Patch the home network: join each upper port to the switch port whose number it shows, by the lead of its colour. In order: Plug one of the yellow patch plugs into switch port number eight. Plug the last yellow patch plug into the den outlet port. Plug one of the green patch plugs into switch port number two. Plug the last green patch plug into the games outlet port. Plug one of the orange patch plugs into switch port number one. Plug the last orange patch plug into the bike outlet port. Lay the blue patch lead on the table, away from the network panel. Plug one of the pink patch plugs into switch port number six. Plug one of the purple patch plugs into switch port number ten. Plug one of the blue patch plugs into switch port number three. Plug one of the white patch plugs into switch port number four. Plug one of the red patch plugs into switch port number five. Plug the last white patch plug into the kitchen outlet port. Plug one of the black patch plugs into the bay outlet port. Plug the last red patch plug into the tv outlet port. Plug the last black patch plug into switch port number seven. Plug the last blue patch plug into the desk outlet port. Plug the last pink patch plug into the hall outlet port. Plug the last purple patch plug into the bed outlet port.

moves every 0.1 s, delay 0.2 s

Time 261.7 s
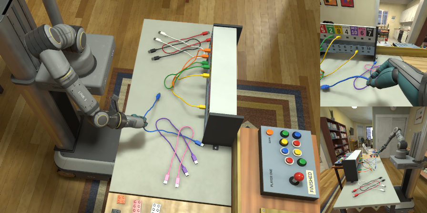C559 R482783403528576558590500456000t513533605i514543605m506537556e414688419

R484524471499500501500
R486527475
R488530477499501501500e489522486
R490531479e488523486
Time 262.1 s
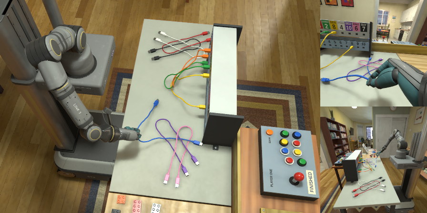C559 R476790394528577558590500457000t513533605i514543605m506537556e413694414

R491531480500502500500
R491531481500502500500
R491531481500502500500
R491530482500502500500
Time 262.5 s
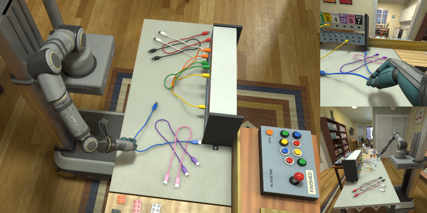C559 R473799387528577558590500456000t513533605i514543605m506537556e412703408

R491529482
R493524486499502501500
R495518490
R498511494
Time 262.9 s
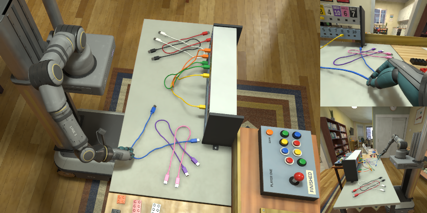C559 R469808382529576557589500454000t513533605i514543605m506537556e412711405

R500505497500500500500
hold
R501502500
hold
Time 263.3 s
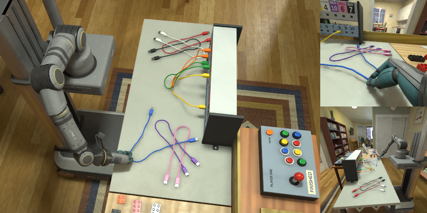C559 R469810380530577557589500454000t513533605i514543605m506537556e412713404

hold
Rt500506498i501495498
Rt500498499i500503500m500500503
Rt500489499i498516501m500500505
Rt500487499i498518501m500500505
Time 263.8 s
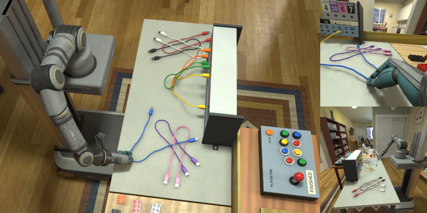C559 R469810381530577557589500454000t513532605i514542605m506537556e412714404

Rt500487499i498520499m500500504
Rt500493500i500508499
Ri500502499
hold
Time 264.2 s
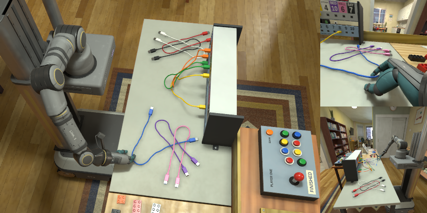C559 R469810381530577557589500454018t512519604i512562606m506537562e412714404

R502498499
R503492500i500499500
R505483501e492483507
R508474501e492476510
R508471501
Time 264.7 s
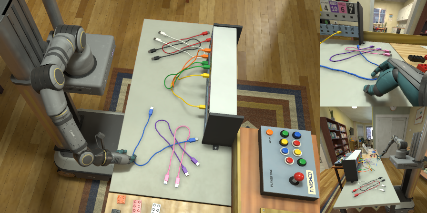C559 R469809380530577557589500454017t513518605i513560605m506536562e412712405

R508473501
R506481501
hold
R503496500
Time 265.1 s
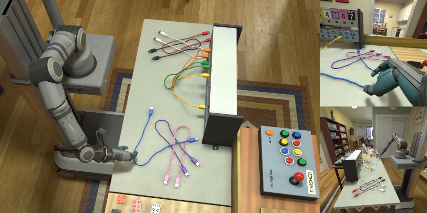C559 R471800381530577557589500454017t513518605i513560605m506536562e412705407

hold
hold
hold
hold
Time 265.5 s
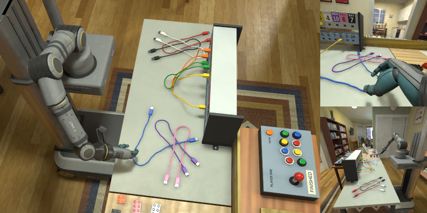C559 R472798381530577557589500454017t513518605i513560605m506536562e413704408

hold
hold
R500501500
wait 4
R504501499497500502500
R507501497494499503500
R515500493486498507500
